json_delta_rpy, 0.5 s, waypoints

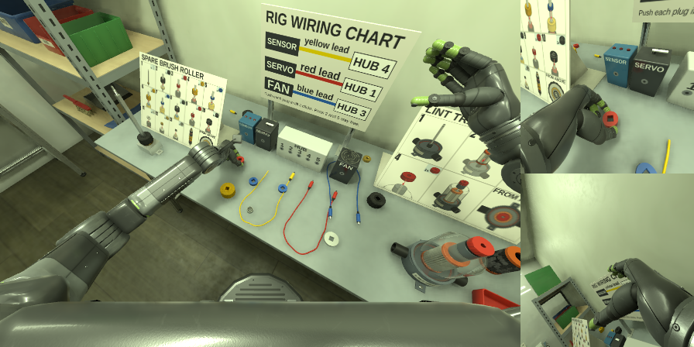R 411 -299 437, 46 89 0, 82 -42 39, 96, tips 15 -12 123, 21 106 124, 4 106 125, -13 107 122, -28 104 102. L 554 82 31, 14 -47 -87, -96 -29 0, 18, tips 15 -22 125, 15 -67 126, 6 -44 74, -10 -41 66, -21 -39 60. Base. Head 0 54. Camera 65 -1 620, 58 0 -81, 0 -100 0

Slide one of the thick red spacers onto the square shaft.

{"right": {"position": {"x": -0.1, "y": 0.2, "z": 0.2}, "rotation": {"roll": -0.1, "pitch": 0.0, "yaw": 0.0}}, "left": {"position": {"x": 0.7, "y": -0.4, "z": 43.5}, "rotation": {"roll": 0.0, "pitch": 0.1, "yaw": 0.0}, "grip": 0.02, "thumb": {"thumb_x": 1.2, "thumb_y": -13.4, "thumb_z": -3.3}, "index": {"index_x": 2.3, "index_y": 12.8, "index_z": -3.7}, "middle": {"middle_x": 0.1, "middle_y": -0.1, "middle_z": -5.3}, "ring": {"ring_x": 0.1, "ring_y": 0.0, "ring_z": -5.4}, "little": {"little_x": 0.9, "little_y": -1.1, "little_z": -4.4}}, "head": {"pan": -0.2, "tilt": -0.1}}
